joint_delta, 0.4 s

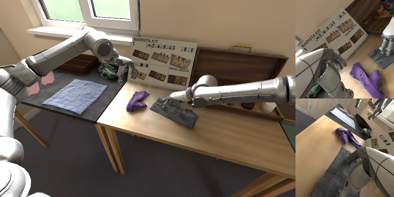R joints 91 37 -103 98 89 -23 6, 647 38 16, 0 1 -100, 29 96 1, 96, tips 9 -5 134, 25 107 136, 7 107 135, -11 44 71. L joints 53 69 -35 97 -107 70 -162, 654 292 165, 0 0 -100, -95 30 0, 69, tips 12 -8 134, 25 -94 136, 7 -93 136, -11 -43 72. Torso joints 641. Base. Head 17 41. Camera 136 26 547, 71 22 -66, 29 -96 0

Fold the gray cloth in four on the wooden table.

R499498500498504498497470t501519501i500491500m500489500r500500495 L500499500499500500499501t500500500i500500500m500500500r500500499 B500500500
